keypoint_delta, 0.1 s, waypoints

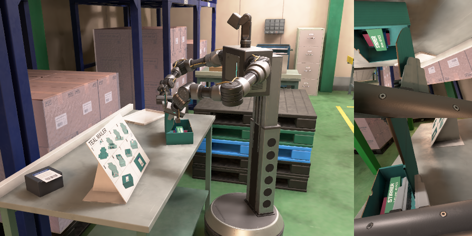R -80 562 2033, 8 31 -95, -100 -3 -9, 8. L -46 554 1791, -31 67 67, -93 -34 -9, 0. Base. Camera 1589, 0 30 95, 100 1 0

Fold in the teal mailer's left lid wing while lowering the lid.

R500500497492498499507499500 L528507539500499502509502502 B500500499
